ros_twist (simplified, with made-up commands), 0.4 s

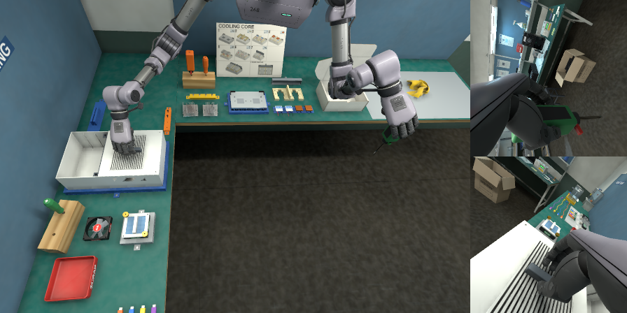R 532 -475 166, 1 3 -100, 96 29 2, 27, tips 15 26 124, 22 68 126, 5 67 125, -13 67 121, -33 68 109. L 452 469 459, -15 55 -82, -97 -25 0, 35, tips 15 -22 124, 23 -72 126, 5 -72 125, -13 -72 121, -32 -68 109. Base. Camera 1070 -17 1067, -55 -2 -84, -16 98 8

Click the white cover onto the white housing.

right_twist: {linear: {x: 0.001, y: 0.001, z: 0.016}, angular: {x: 0.00, y: 0.00, z: 0.00}}
right_gripper: {position: 0.027}
right_thumb: {thumb_x: 0.000, thumb_y: 0.000, thumb_z: 0.000}
right_index: {index_x: 0.000, index_y: 0.000, index_z: 0.000}
right_middle: {middle_x: 0.000, middle_y: 0.000, middle_z: 0.000}
right_ring: {ring_x: -0.001, ring_y: 0.003, ring_z: 0.000}
right_little: {little_x: 0.000, little_y: 0.000, little_z: 0.000}
left_twist: {linear: {x: 0.000, y: 0.000, z: 0.000}, angular: {x: 0.00, y: 0.00, z: 0.00}}
left_gripper: {position: 0.020}
left_thumb: {thumb_x: 0.000, thumb_y: 0.000, thumb_z: 0.000}
left_index: {index_x: 0.000, index_y: 0.000, index_z: 0.000}
left_middle: {middle_x: 0.000, middle_y: 0.000, middle_z: 0.000}
left_ring: {ring_x: 0.000, ring_y: 0.000, ring_z: 0.000}
left_little: {little_x: 0.000, little_y: -0.003, little_z: 0.000}
cmd_vel: {linear: {x: 0.000, y: 0.000}, angular: {z: 0.000}}
